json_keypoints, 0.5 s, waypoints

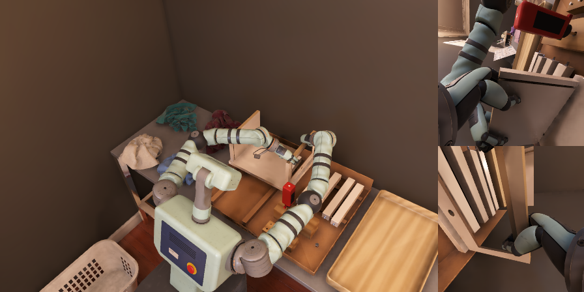R 778 -67 212, 57 7 -82, -7 100 4, 9, tips 12 29 104, 18 50 105, 3 50 105. L 631 -71 215, 49 -23 -84, 9 97 -22, 9, tips 13 -28 103, 18 -50 105, 5 -51 105. Base. Camera -333 -600 1373, 50 52 -69, 65 -75 -9
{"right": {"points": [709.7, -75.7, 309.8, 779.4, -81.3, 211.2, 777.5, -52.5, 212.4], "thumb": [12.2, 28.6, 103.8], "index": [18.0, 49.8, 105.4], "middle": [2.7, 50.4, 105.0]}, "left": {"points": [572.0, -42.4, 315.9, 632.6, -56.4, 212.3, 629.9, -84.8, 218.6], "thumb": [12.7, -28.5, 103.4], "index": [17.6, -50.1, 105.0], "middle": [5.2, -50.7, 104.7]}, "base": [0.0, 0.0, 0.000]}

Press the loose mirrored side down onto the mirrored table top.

{"right": {"points": [710.6, -75.7, 297.9, 779.6, -77.1, 199.2, 778.2, -57.2, 200.0], "thumb": [20.9, 72.8, 69.2], "index": [15.0, 14.2, 81.3], "middle": [4.4, 31.5, 94.4]}, "left": {"points": [572.3, -42.1, 304.8, 632.2, -61.4, 202.1, 630.2, -80.8, 206.6], "thumb": [20.9, -73.3, 69.0], "index": [15.3, -17.2, 83.1], "middle": [4.0, -33.2, 94.4]}, "base": [-0.1, 0.0, 0.000]}
